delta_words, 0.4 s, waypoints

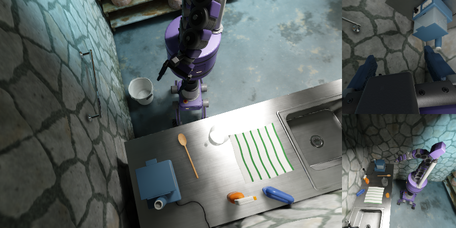R -61 719 382, -51 73 -46, 82 25 -52, 94. Base. Camera 1212, -7 94 32, 100 8 0

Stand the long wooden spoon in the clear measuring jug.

R left 1 near 1 tipaway 0 B492496525
